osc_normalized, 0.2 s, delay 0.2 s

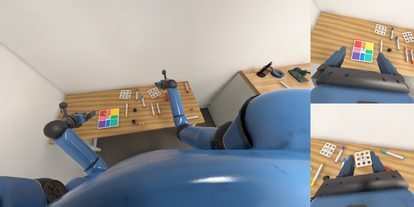R 681 -216 228, 75 14 -65, 21 -98 3, 48. L 485 333 312, 67 -7 -74, -13 -99 -3, 94. Base. Camera 95 -18 906, 50 -14 -86, -27 -96 0

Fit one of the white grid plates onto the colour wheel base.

[0.093, 0.036, -0.022, 0.000, 0.000, 0.000, -0.03, -0.048, 0.086, 0.007, 0.001, -0.007, 0.013, -1.00, 0.000, 0.000, 0.000]
